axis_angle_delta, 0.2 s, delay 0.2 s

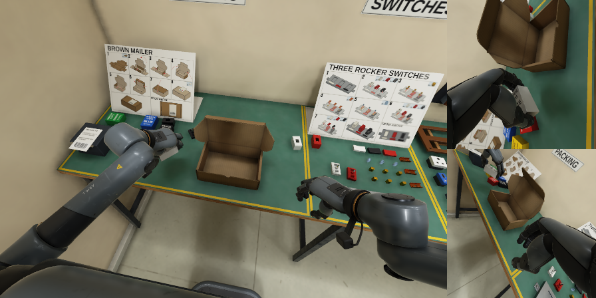R 386 -177 981, 5 6 -100, 83 55 7, 33, tips 17 22 124, 26 71 124, 6 71 125, -15 72 121. L 521 286 944, 26 30 -92, -74 67 1, 65, tips 17 -8 124, 27 -89 125, 6 -89 125, -13 -42 57. Base. Head 10 52. Camera 124 13 1513, 61 11 -79, 17 -98 0

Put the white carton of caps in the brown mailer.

right position: 0.0 0.0 0.0; gripper: 3.3; thumb: -0.1 0.0 0.0; index: 0.0 0.1 0.1; middle: 0.0 -0.1 0.0; ring: 0.0 0.0 0.0
left position: -1.1 -8.3 -0.2; rotation: 0.01 -0.01 1.00 17.7; gripper: 5.0; thumb: 0.1 -1.1 0.0; index: 0.0 0.6 0.0; middle: 0.0 0.6 0.0; ring: 0.0 0.1 0.1
base: 0.0 0.0 0.0
